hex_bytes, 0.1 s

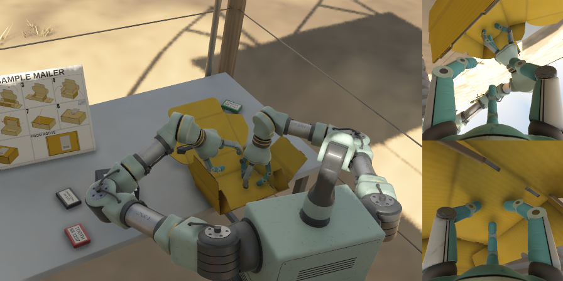R 289 1270 1411, -8 99 -14, 54 -8 -84, 47, tips 0 -31 147, 28 16 146, -27 15 147. L 181 1092 1321, 64 66 39, -46 -7 89, 67, tips 0 42 147, 35 -20 146, -36 -21 147. Base. Camera 1291, 8 62 78, 99 -12 0

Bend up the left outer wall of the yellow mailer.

80080080080080080091880080080080080080080080080086E8768327FE95870ED948007737DA76485A7BD89A85C7BD800800800
